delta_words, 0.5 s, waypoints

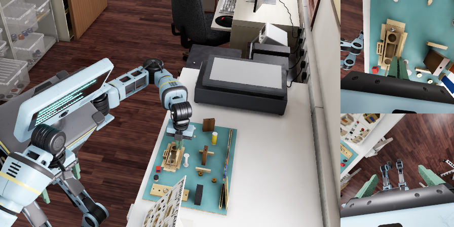R -326 924 732, 0 100 0, -62 0 -79, 110. L 56 1174 1160, -2 100 0, 98 2 -22, 3. Base. Camera 1257, 1 65 76, 100 -1 0

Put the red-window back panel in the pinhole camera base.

L down 2 open 15 B500500500
